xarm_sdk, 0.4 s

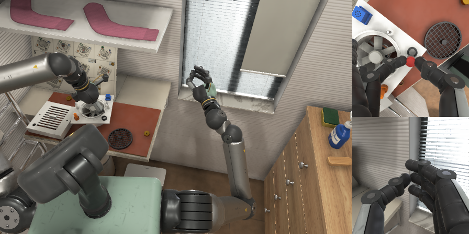R 635 -261 230, 95 30 10, 30 -95 7, 0, tips 0 -8 144, 23 2 146, 0 6 147, -23 2 146. L 508 119 139, 13 -20 -97, -82 -58 1, 10, tips 0 15 144, 23 -82 144, 0 -12 146, -23 -78 145. Base. Camera -184 -181 944, 63 -1 -77, 2 -100 2
right.set_servo_cartesian([635.4, -261.2, 230.0, 37.0, -82.9, 160.6])
right.set_gripper_position(0)
right.move_thumb(0.0, -7.9, 144.0)
right.move_index(23.0, 2.2, 145.7)
right.move_middle(0.0, 6.5, 147.5)
right.move_ring(-23.0, 2.2, 145.7)
left.set_servo_cartesian([507.9, 119.5, 138.9, 179.4, -13.7, -54.7])
left.set_gripper_position(66)
left.move_thumb(0.0, 15.0, 144.2)
left.move_index(23.0, -81.9, 143.8)
left.move_middle(0.0, -12.5, 146.5)
left.move_ring(-23.0, -77.6, 144.8)
base.move(0.0, 0.0, 0.0)

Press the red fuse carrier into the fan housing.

right.set_servo_cartesian([635.3, -261.0, 230.2, 36.9, -82.8, 160.6])
right.move_thumb(0.0, -5.9, 143.3)
right.move_index(23.0, 1.9, 145.6)
right.move_middle(0.0, 3.2, 145.5)
right.move_ring(-23.0, 1.9, 145.6)
left.set_servo_cartesian([506.8, 114.9, 119.6, 179.5, -14.0, -56.2])
left.set_gripper_position(0)
left.move_thumb(0.0, 1.5, 138.3)
left.move_index(23.0, -81.6, 144.0)
left.move_middle(0.0, 9.6, 136.3)
left.move_ring(-23.0, -78.5, 144.8)
base.move(0.1, 0.0, 0.0)
